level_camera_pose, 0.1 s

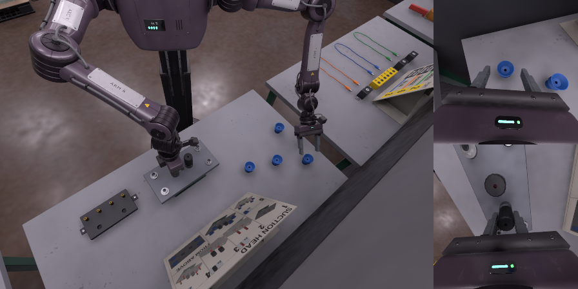R -113 782 320, 0 100 0, 48 0 -88, 33. L 470 851 448, 18 65 -74, -97 0 -23, 68. Base. Camera 923, 6 88 48, 100 -6 0
R472696330500600500548500412033 L617713362518565426403500477068 B500500500

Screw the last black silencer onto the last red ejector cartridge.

R472696330500600500548500412000
